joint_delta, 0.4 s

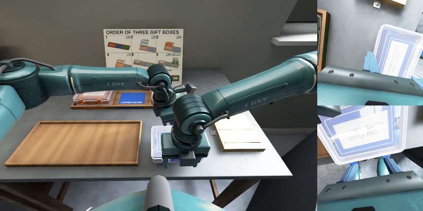R joints 102 26 -110 128 -90 72 -82, 301 -63 72, 0 -1 -100, 4 -100 1, 74. L joints 88 14 -96 92 -89 68 -11, 443 -56 71, 2 -27 -96, -100 -4 0, 0. Torso joints 324. Base. Head 0 43. Camera 112 0 477, 73 0 -68, 0 -100 0

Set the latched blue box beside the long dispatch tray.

R539448550385583532439500 L528540540459569556404500 T499 B500500500
